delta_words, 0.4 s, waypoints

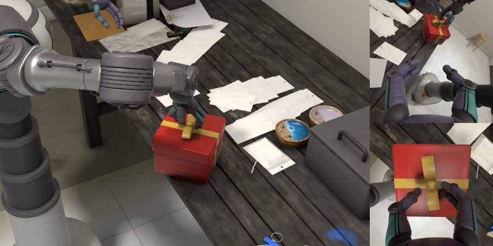R 11 786 944, 11 94 33, 97 -2 -25, 28, tips 0 -20 96, 8 20 97, -8 19 97. L -181 680 1207, 49 59 -64, -57 -34 -75, 34, tips 0 23 96, 8 -22 97, -8 -22 97. Camera 915, 0 64 77, 100 0 0

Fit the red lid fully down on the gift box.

R left 7 up 44 near 27 tipnear 5 cw 2 tipright 5 close 1t500500500i500500500m500499500 L right 0 close 1t500500500i500500500m500500500
